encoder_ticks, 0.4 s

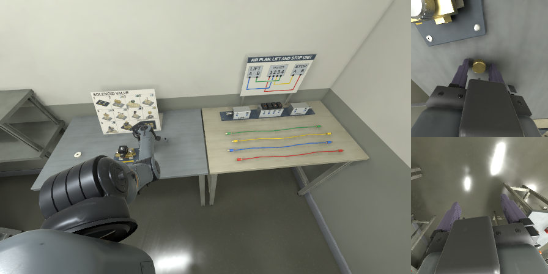R joints -30 98 12 120 -71 -3 122, 330 -457 262, 0 0 -100, 0 -100 0, 94. L joints 9 25 84 53 31 -78 25, 90 759 19, 0 0 -100, 64 77 0, 47. Torso joints 632. Base. Head 66 52. Camera 191 69 899, 25 57 -78, 91 -41 0
1702,3159,2187,3413,1243,2010,3439,94,2149,2337,3007,2655,2406,1164,2327,47,632,0,0,2048,2798,2636

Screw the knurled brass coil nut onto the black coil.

1702,3159,2187,3413,1243,2010,3439,94,2150,2337,3007,2655,2405,1164,2327,20,632,0,0,2048,2798,2636
